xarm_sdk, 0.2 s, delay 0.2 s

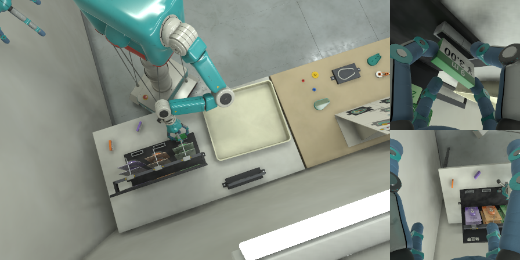R 333 -68 620, 0 0 -100, 0 100 0, 126, tips 0 -73 123, 72 0 123, 0 72 123, -72 0 123. L 334 439 53, 24 54 -81, -54 -62 -57, 49, tips 0 31 123, 32 0 123, 0 -31 123, -32 0 123. Base. Camera 413 576 1201, -13 -8 -99, -53 85 0
right.set_servo_cartesian([333.1, -68.5, 620.0, -179.8, 0.1, -179.8])
right.set_gripper_position(850)
right.move_thumb(0.0, -72.6, 123.2)
right.move_index(72.4, 0.0, 123.3)
right.move_middle(0.0, 72.4, 123.3)
right.move_ring(-72.4, 0.0, 123.3)
left.set_servo_cartesian([334.0, 439.5, 53.2, -144.8, 8.1, -35.0])
left.set_gripper_position(330)
left.move_thumb(0.0, 31.2, 123.2)
left.move_index(32.4, 0.0, 123.1)
left.move_middle(0.0, -31.1, 123.0)
left.move_ring(-32.4, 0.0, 123.2)
base.move(0.0, 0.0, 0.0)

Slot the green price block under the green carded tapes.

right.set_servo_cartesian([332.9, -68.5, 620.0, -179.8, 0.1, -179.8])
left.set_servo_cartesian([337.8, 436.1, 47.6, -150.7, 7.2, -36.3])
left.set_gripper_position(335)
left.move_thumb(0.0, 31.4, 123.3)
left.move_index(19.4, 0.0, 120.1)
left.move_middle(0.0, -31.2, 122.9)
left.move_ring(-19.4, 0.0, 120.2)
base.move(0.1, 0.0, 0.0)
